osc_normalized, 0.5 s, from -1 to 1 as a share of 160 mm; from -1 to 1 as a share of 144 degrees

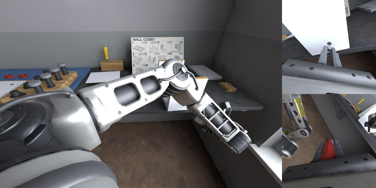R 300 -173 758, 2 93 -38, 63 28 72, 27. L 555 181 843, 47 85 -23, 66 -52 -54, 12. Base. Head 46 35. Camera 102 63 1214, 57 58 -58, 71 -70 0

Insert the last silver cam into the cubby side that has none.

[0.000, 0.000, 0.000, 0.000, 0.000, 0.000, 0.70, 0.067, 0.076, 0.005, 0.000, 0.000, 0.000, 1.00, 0.000, 0.000, 0.000, 0.000, 0.000]
